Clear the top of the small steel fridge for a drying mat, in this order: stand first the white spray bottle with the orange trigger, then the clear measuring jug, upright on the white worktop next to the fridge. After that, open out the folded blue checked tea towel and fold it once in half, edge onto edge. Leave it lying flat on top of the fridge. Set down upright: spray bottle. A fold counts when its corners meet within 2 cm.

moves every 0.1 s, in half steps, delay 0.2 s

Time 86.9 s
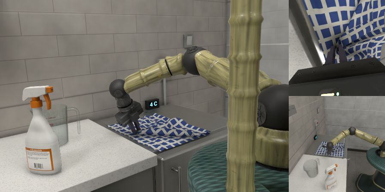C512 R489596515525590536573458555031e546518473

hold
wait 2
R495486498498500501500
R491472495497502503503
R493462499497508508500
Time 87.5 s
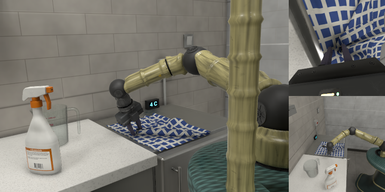C512 R489595515525590536573458555031e546518473

R500460504496514510504
R513470516496522512500
R521484524496530512504
R525488531498534512500
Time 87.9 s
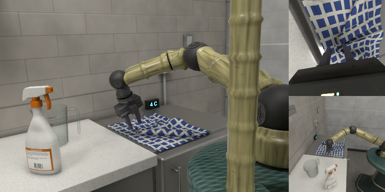C512 R489588516521593531581465548037e548514473

R525488531498534512504
R525488529498534512500
R525488529498534512503
R525490531498534512500
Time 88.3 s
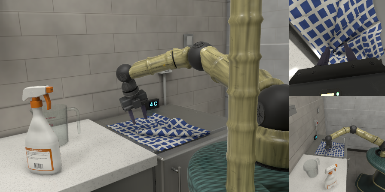C512 R495585522520595524593474526045e551515474

R527490530500534511500
R527494530502534510500
R527498530501534508504
R527504530503534507500
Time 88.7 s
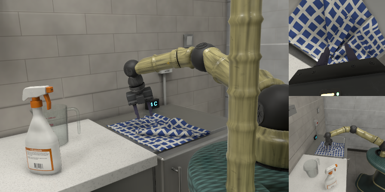C512 R500583529518597519598482500048e554516475

R528508527505534507500
R528510527507534506500
R528510527507534506500
R526510526507534506500
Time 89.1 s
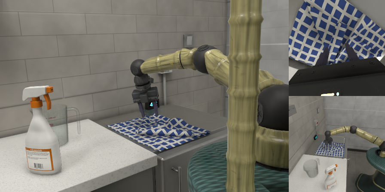C512 R507585535517597517596487474052e556518476

R526508526507534506503
R528508527507534506500
R528510527507534506500
R528510525507534506500
